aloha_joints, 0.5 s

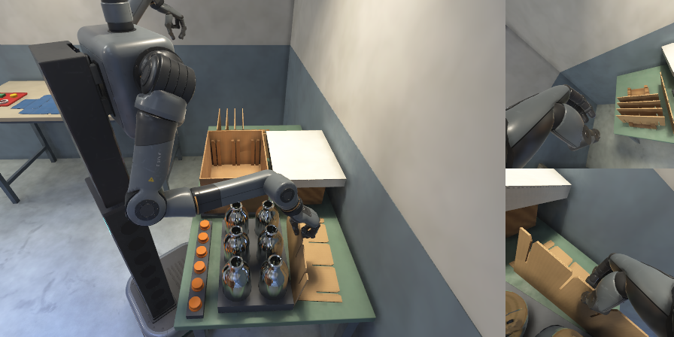R joints -34 12 12 118 6 -60 26, 309 -470 138, -9 6 -99, 79 -60 -11, 0, tips 19 37 122, 24 53 123, 6 52 122, -13 40 67. L joints -5 61 46 132 75 -104 19, 408 449 567, 0 0 -100, -100 0 0, 22, tips 17 -28 123, 25 -66 124, 6 -66 125, -13 -40 67. Torso joints 792. Base. Camera -174 -799 832, 51 61 -61, 77 -64 1
[-0.079, 1.072, 0.798, 2.295, 1.313, -1.816, 0.328, 0.23, 0.017, -0.028, 0.123, 0.025, -0.066, 0.124, 0.006, -0.066, 0.125, -0.013, -0.040, 0.067, -0.588, 0.214, 0.217, 2.054, 0.110, -1.050, 0.455, 0.00, 0.019, 0.037, 0.122, 0.024, 0.053, 0.123, 0.006, 0.052, 0.122, -0.013, 0.040, 0.067, 0.792, 0.000, 0.000, 0.000]

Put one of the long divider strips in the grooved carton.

[-0.078, 1.073, 0.800, 2.295, 1.315, -1.817, 0.328, 0.23, 0.017, -0.027, 0.124, 0.025, -0.065, 0.124, 0.006, -0.066, 0.125, -0.013, -0.040, 0.067, -0.494, 0.308, 0.262, 2.042, 0.185, -1.151, 0.467, 0.00, 0.021, 0.052, 0.117, 0.024, 0.048, 0.122, 0.006, 0.051, 0.121, -0.013, 0.040, 0.066, 0.791, 0.000, 0.000, 0.000]
